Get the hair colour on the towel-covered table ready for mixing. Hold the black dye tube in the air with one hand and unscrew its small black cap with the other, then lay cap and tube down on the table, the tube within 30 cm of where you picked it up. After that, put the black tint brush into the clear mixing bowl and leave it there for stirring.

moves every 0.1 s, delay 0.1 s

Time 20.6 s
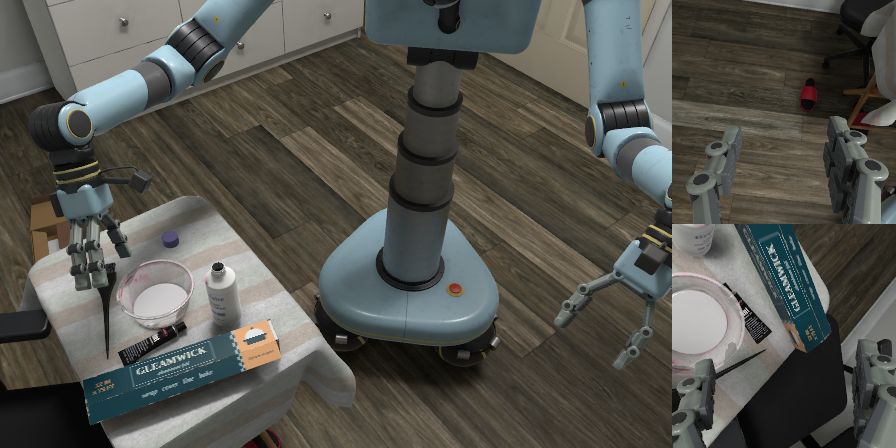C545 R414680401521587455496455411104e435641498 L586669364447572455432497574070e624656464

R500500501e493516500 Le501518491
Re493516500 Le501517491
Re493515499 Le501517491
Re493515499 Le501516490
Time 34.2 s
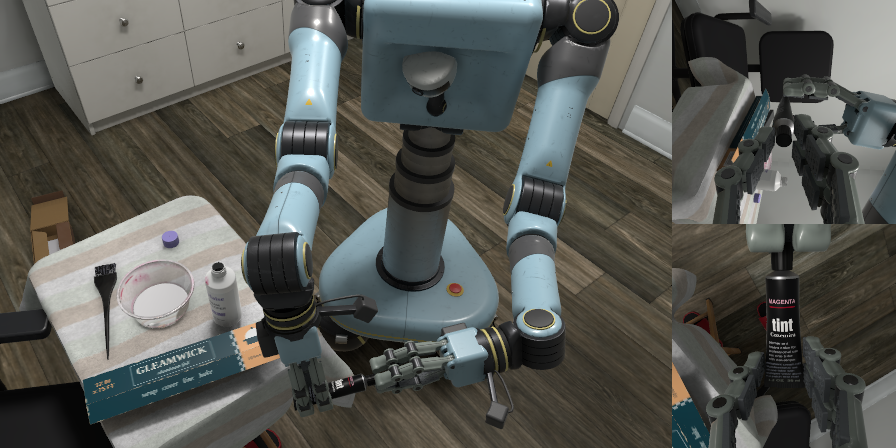C545 R494687354517597483521480404034e489650441 L516684358403514479485401502014e590684447

hold
hold
L500499501500500500494
hold
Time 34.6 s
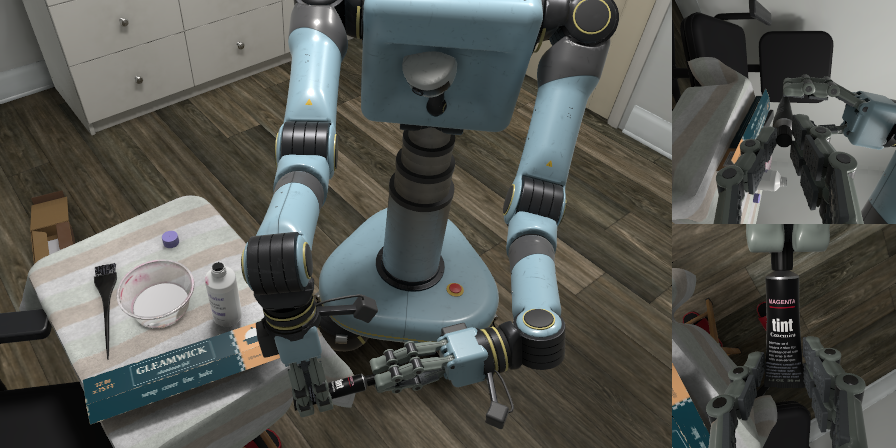C545 R494687354517597483521480404034e489650441 L517684358403514478485401501014e590684447

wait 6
L500499501
hold
hold
R500499500494501499500 L500499501522497505500
R500500500488502497500 L500499501544494509500
R500501501485503497500 L500500502556493512500
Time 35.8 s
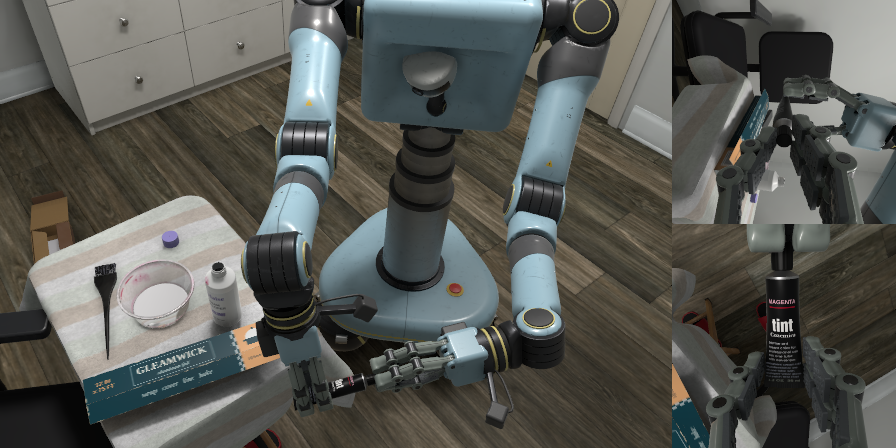C545 R494687354518596478520475405034e489657443 L517684358403514478490402482013e590684447

R500500501485503497500 L500499501557492512500
R501500501485503497500 L500499501557492512500
R500501501485502497500 L500499501557492512500
R500501501485502497500 L500499501557492512500
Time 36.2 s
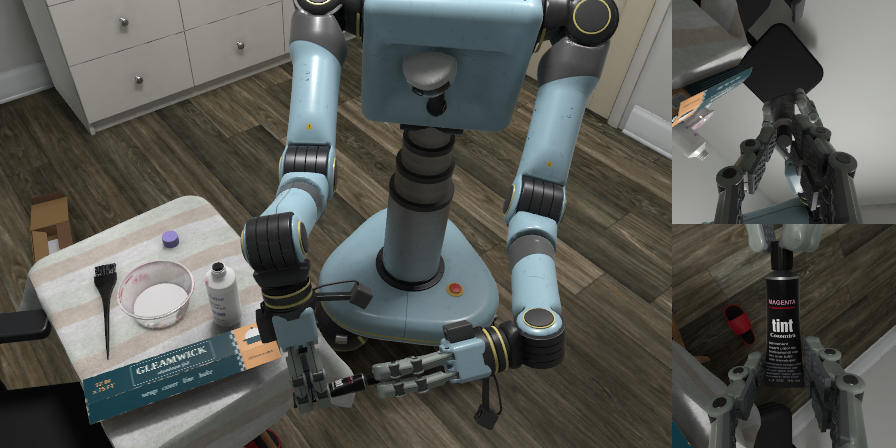C545 R494687354521588457514454412034e489673451 L517684358403515479510445417013e590684447

R500501500485502497500 L500499500557491512500
R501501500485501497500 L500498500557492512500
R501501501485501497500 L500499500557492513500
R501501501485501497500 L500499500557492513500
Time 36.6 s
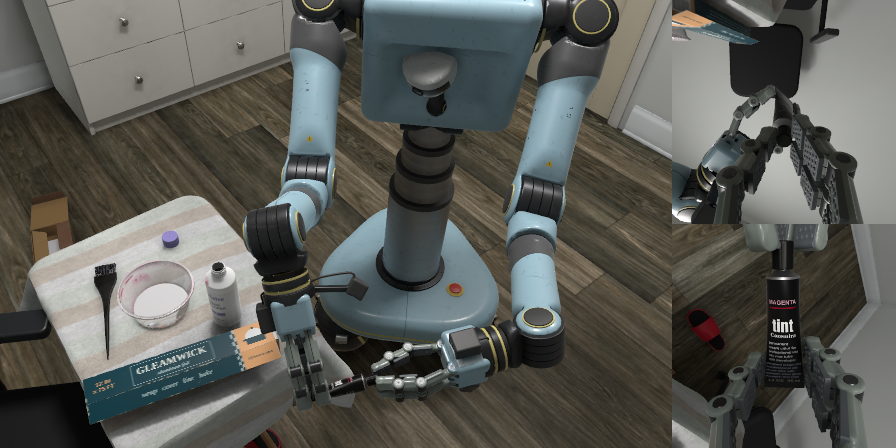C545 R494687354524576440509436424034e488684459 L516684358403515479524524406013e590684447

R500501501485502497500 L500499501557492512500
R500500501485502497500 L500499501557492512500
R500500500485502497508 L500499501557492512500
R500500500485501498500 L500499500557491513500
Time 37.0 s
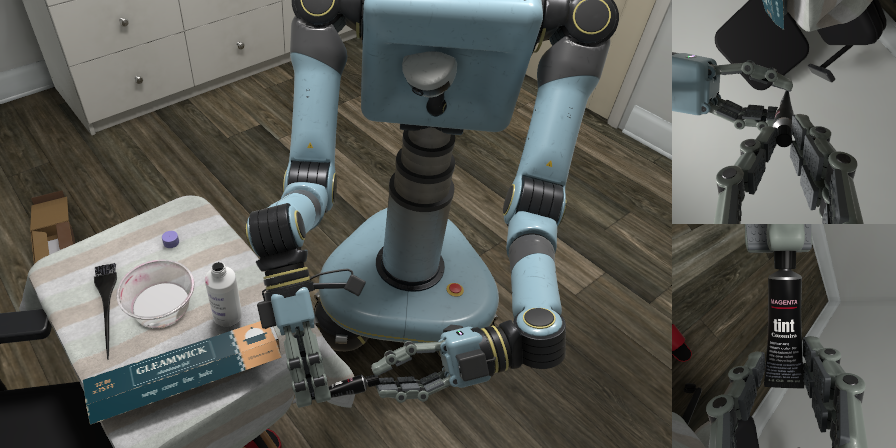C545 R494688354524561424504421438034e489692467 L517684358403515479523587456013e590684447

R500500500486502498500 L500499500557492512500
R500500501491501498500 L500499501557492513500
L500499501557492512500
L500499501557492512500
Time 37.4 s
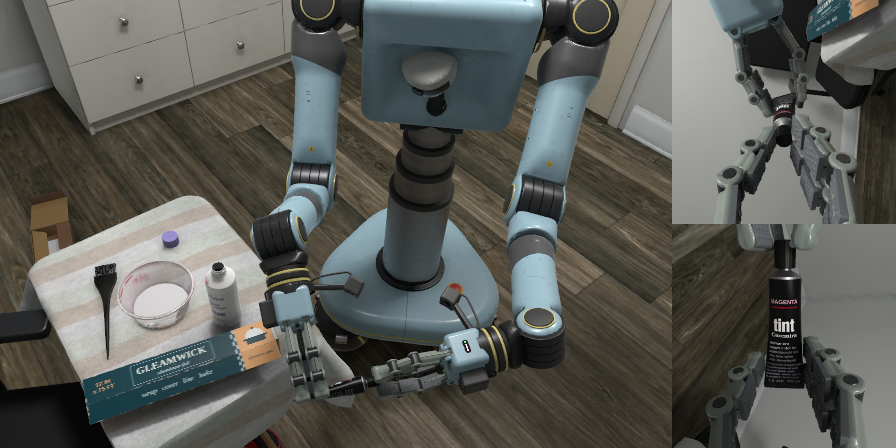C545 R494688354525547415500413451034e489697473 L517684358403515479509596525013e590684447

L500499501557492512500
L500500501557492513500
L500500501557492512500
L500500500557492512500
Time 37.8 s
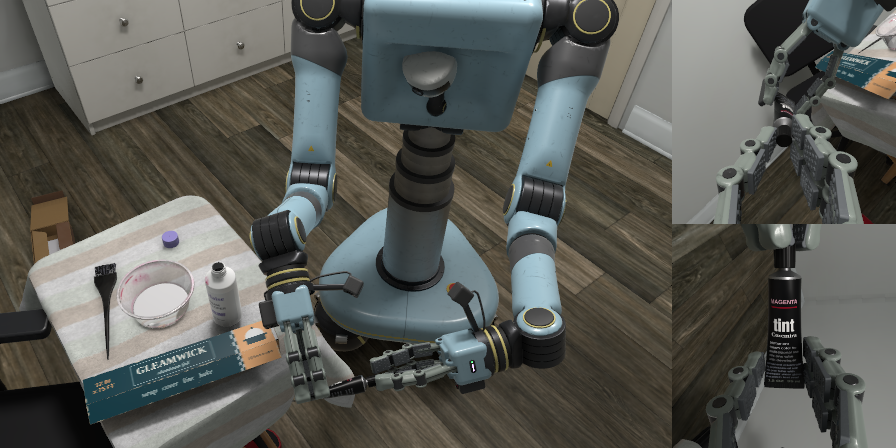C545 R494688354525547415501413451034e489697473 L517684358403514479486539591013e590684447

R500499500 L500500500557492512500
L500500501557492512500
L500499501557492511500
L500499501557492511500
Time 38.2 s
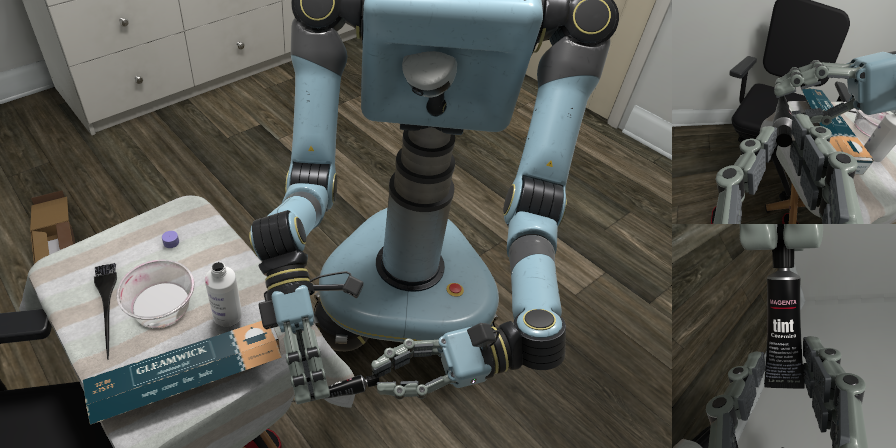C545 R494688354525547416501413451034e489697473 L517684358403514479475459588013e590684447

L500499501553492511500
R499500500 L500500501534495508500
R497500500 L500500501514498503500
R497500500
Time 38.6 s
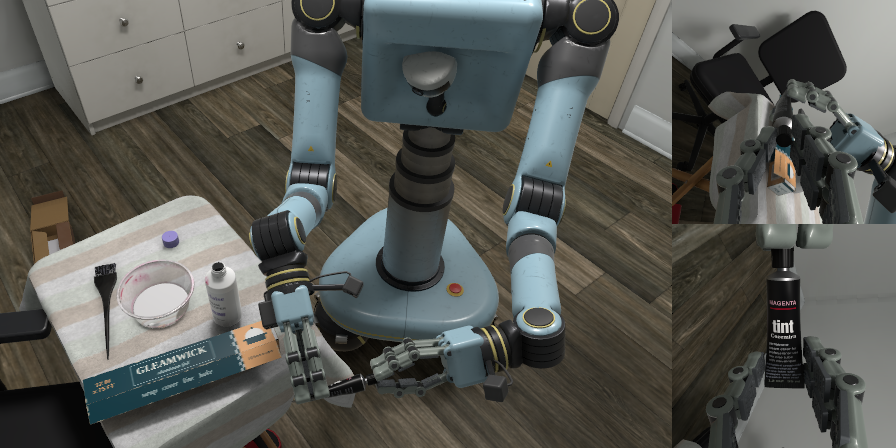C545 R494688354525547415500413451034e488697473 L517684358403514478478414546013e590685448

R497499500 L500499500
hold
R499499500
hold
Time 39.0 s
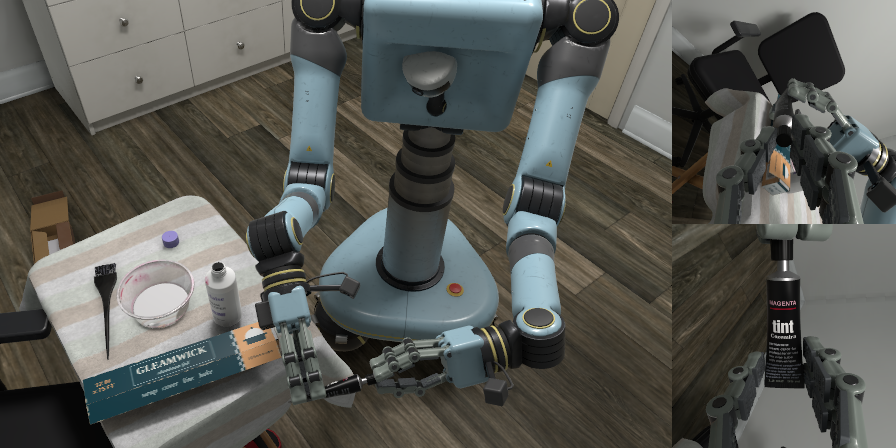C545 R493688354525547415500413451034e487697473 L516684358403514479477414546013e590684447

hold
R491496505501501499500 L505499502
R481492511503502498500 L509498503
R476482523507503496500 L512498503
R478473533509504495500 L512497504
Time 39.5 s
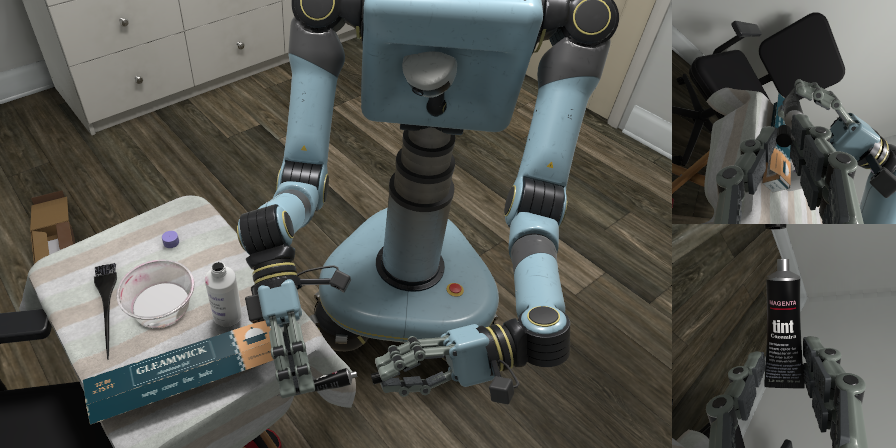C545 R487685358524550417497415447034e482696473 L519684359403514478477414545013e592686448

R478468540511505494500 L513498506500501501500
R478468542512505494500 L512500510500503502500
R477470544513506494500 L508504514500505504500
R476472545514506494500 L505506517500506505500
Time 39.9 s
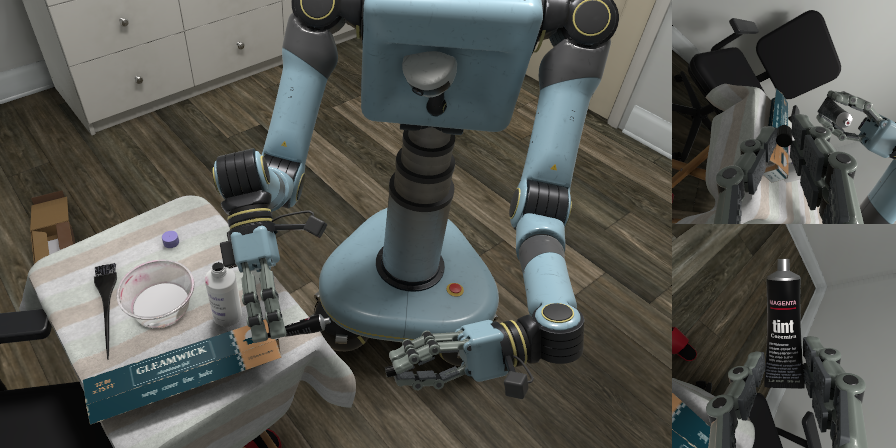C545 R477672375522561424486425436034e468694474 L524684362402512482481413546013e595689450

R474478548515505495500 L504507520499507506500
R473485550516505495500 L504507521499507506500
R473494551517506496500 L504508522500508506500
R473502552517506497500 L503508522500508506500
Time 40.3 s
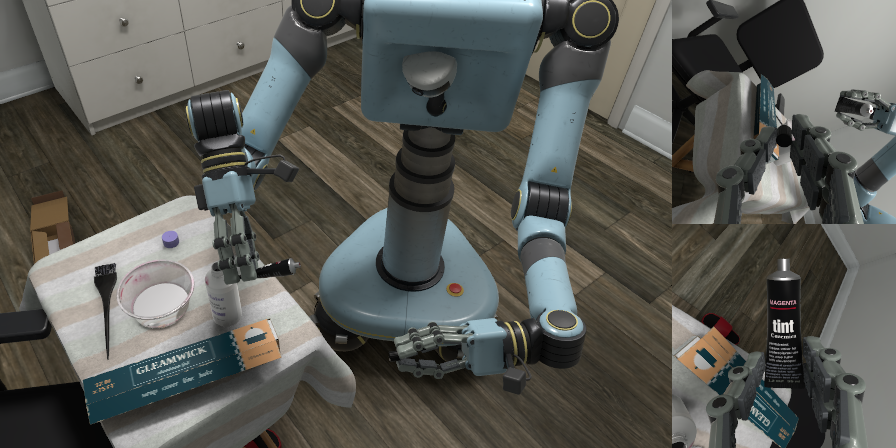C545 R466666394520574436475441423034e448686479 L526687371400504491493413548013e597693454

R473512551518505498500 L503508522500508507500
R473520550518505498500 L503508522500508507500
R474527548518505499500 L504508522499508506500
R476531546517505500500 L504509522499508506500
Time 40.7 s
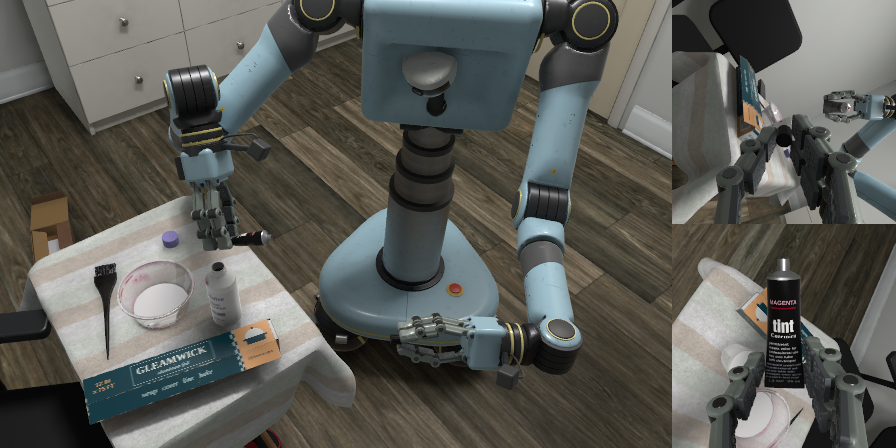C545 R455673414517587454468460414034e429679495 L527690380400494502506413548013e598695457

R477536543517505501500 L504509522500508506500
R478539541516505501500 L504508521500508506500
R479541540516504502500 L504508521500508506500
R479540539515504503500 L504508522500508507500
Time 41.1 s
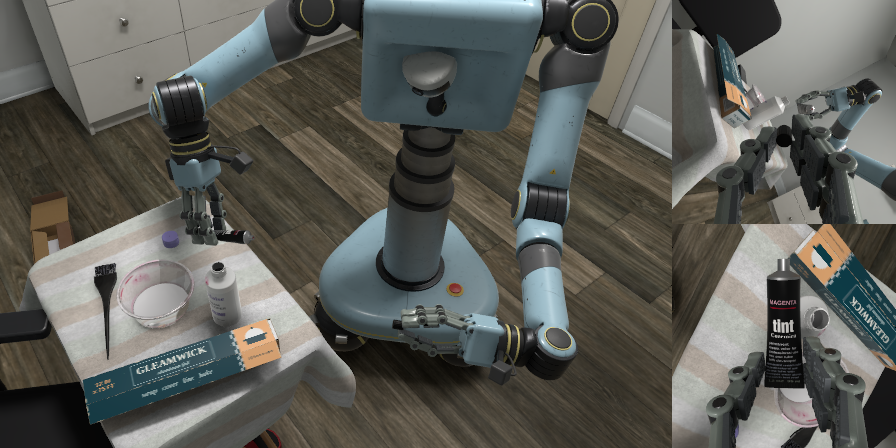C545 R446689431513595473462480410034e418670514 L528694388402486513518414547013e599697459

R480541537515504503500 L505508522500508507500
R481541535514504503500 L504508521500508506500
R485542528511503502500 L504508519499507505500
R489541519508502502500 L503507517499506505500
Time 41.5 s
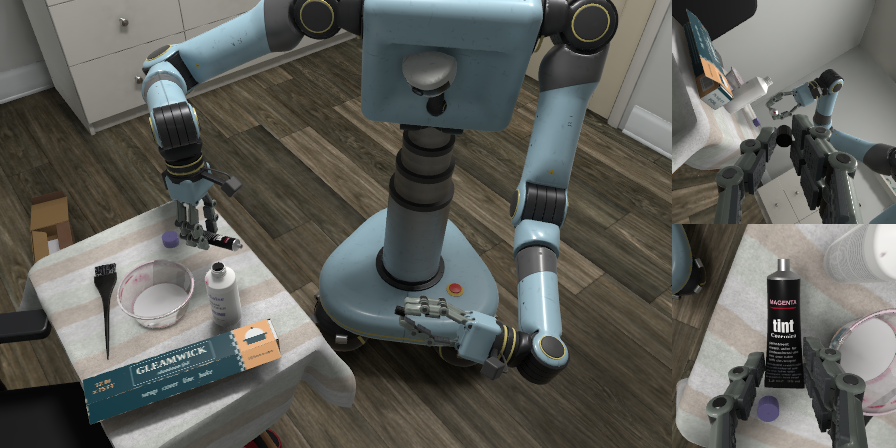C545 R438706445508599491458495409034e415664526 L530698397405478523531416545013e599699461

R495539510 L503505514500505504500
R498535504 L502504511500504503500
R500527501 L502503509500503502500
R501519499500501500500 L501502506500502502500
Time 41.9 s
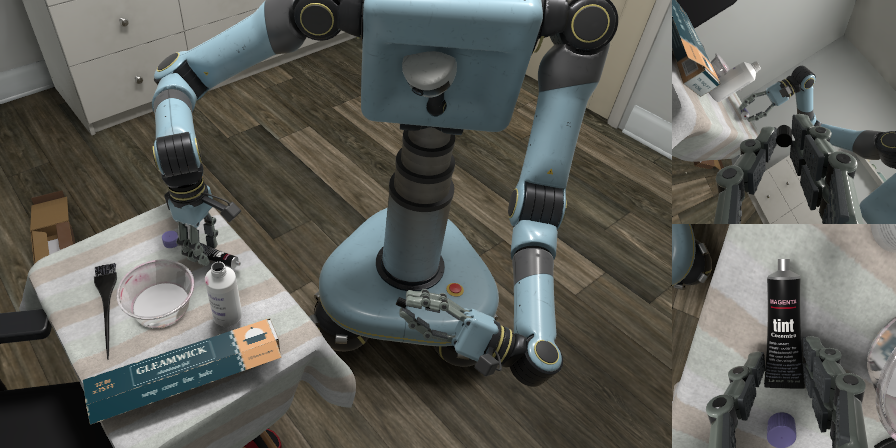C545 R437721448507600495458498409034e420673528 L531700402408473528537418543013e599699462

R501509499
R500503500500500500500 L500500501
R500503500
hold
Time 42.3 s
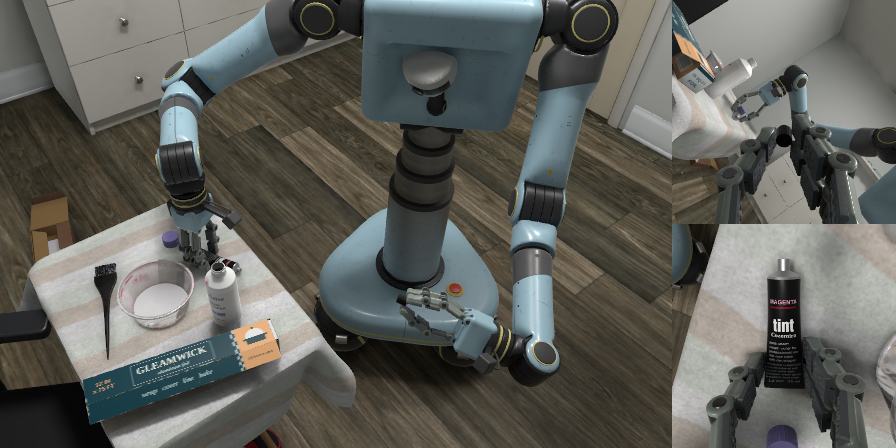C545 R437722447507600495457498410034e421676528 L531700402408472529538418543013e598699462

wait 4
L499500499
hold
hold
hold
R500503500500500500512
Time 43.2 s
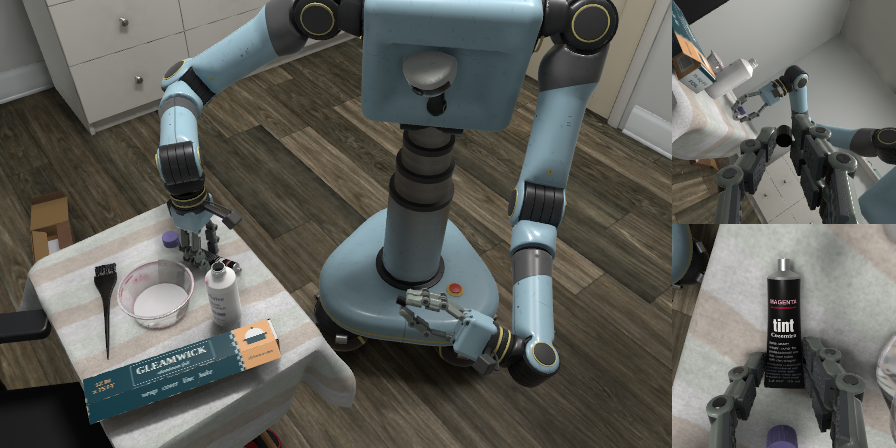C545 R437722447507600495457498410034e421676528 L531700402408472529538418543013e598699462

hold
hold
hold
hold
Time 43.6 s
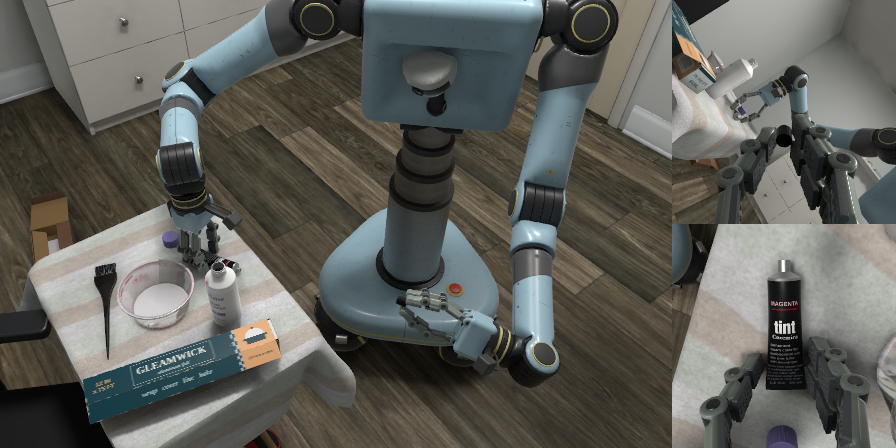C545 R437723447507600495457498410044e421676528 L531700402408472529538418543013e598699462

hold
R502488500499500499500
R505476499499500497500
R519473494497500492500
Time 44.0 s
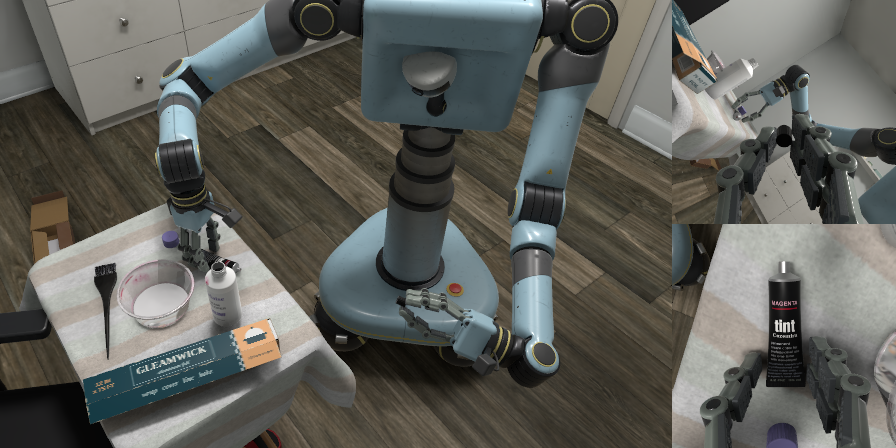C545 R438718447508599494457498410046e419672528 L530700402408472529538418543013e598699462

R534479489495501486500
R543485485493501482500
R545487484493500481500
R546487483493500480500
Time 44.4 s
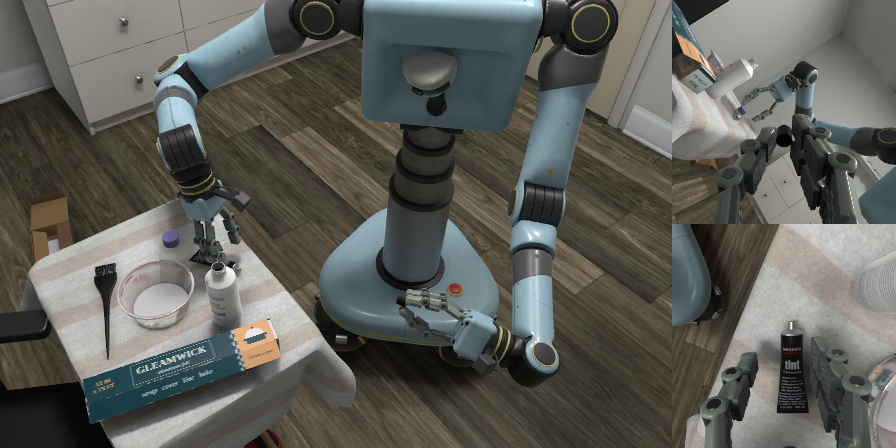C545 R453711442529595486456500410047e420674526 L531700402408472529538418543013e598699462

R545487482492500480500
R544487481492500480500
R544487479493499480500
R544487477493499480500
